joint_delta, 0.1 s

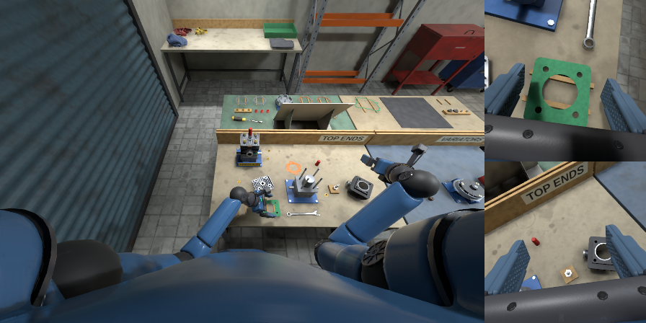R joints 50 9 130 21 -90 162, 455 -536 323, 72 -31 -62, -39 -92 0, 94. L joints -35 -1 92 39 -64 120, 372 -146 54, 4 -72 -69, -100 -6 1, 94. Torso joints 788. Base. Head 0 56. Camera 101 0 852, 56 0 -83, 0 -100 0

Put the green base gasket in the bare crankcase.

R500499502500499500500 L496507458509530478500 B500500500 E500500
